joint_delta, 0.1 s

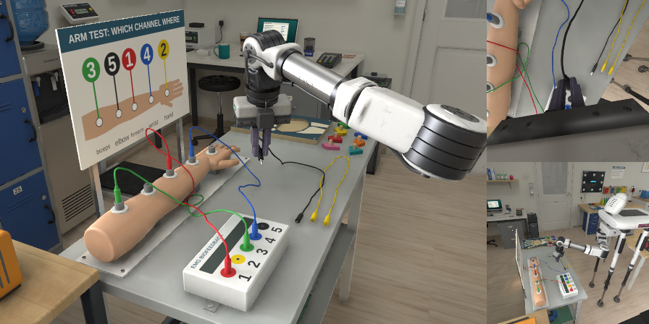R joints -69 103 79 88 72 93 27, 758 189 180, 10 -14 -99, -75 -66 1, 11. Torso joints 555. Base. Camera 349 920 540, 48 -77 -42, -85 -53 0

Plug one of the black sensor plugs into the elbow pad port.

R490490479467499462471489 B500500500
